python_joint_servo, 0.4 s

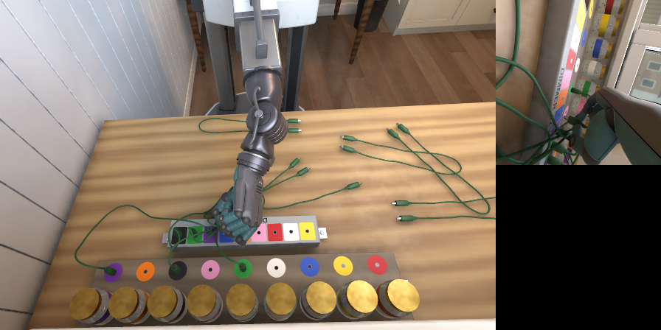R joints -12 75 103 -68 -27 6, 787 38 71, 48 -73 -49, 84 55 0, 0, tips 17 36 105, 19 56 103, 7 32 70, -8 29 64, -17 31 57. Torso joints 609. Base. Camera 964 145 582, -55 -11 -83, -13 99 -5
arm.servo_j([-0.206, 1.316, 0.103, -1.184, -0.478, 0.103])
arm.gripper.move(0.000)
arm.move_thumb(0.017, 0.036, 0.105)
arm.move_index(0.019, 0.056, 0.103)
arm.move_middle(0.007, 0.032, 0.070)
arm.move_ring(-0.008, 0.029, 0.064)
arm.move_little(-0.017, 0.031, 0.057)
torso.move(0.609)
base.move(0.000, 0.000, 0.000)

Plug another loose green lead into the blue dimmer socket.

arm.servo_j([-0.213, 1.288, 0.107, -1.294, -0.482, 0.190])
arm.move_thumb(0.021, 0.057, 0.089)
arm.move_index(0.023, 0.038, 0.089)
arm.move_ring(-0.009, 0.029, 0.063)
arm.move_little(-0.017, 0.031, 0.058)
